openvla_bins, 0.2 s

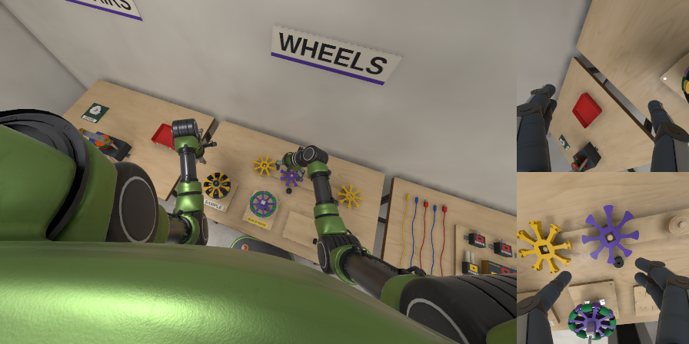R 144 3 975, -2 39 92, 89 42 -16, 91, tips 0 -54 146, 12 53 146, -12 53 147. L -264 -118 944, -8 -17 98, 12 98 18, 126, tips 0 75 145, 12 -74 147, -12 -74 147. Base. Camera 1033, 0 -40 -92

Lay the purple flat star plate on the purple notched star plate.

133 117 132 126 129 128 185 128 128 128 128 128 128 128 128 128 128 128 128 128 128 128 255 128 128 128 128 128 128 128 128 128 128 128 128
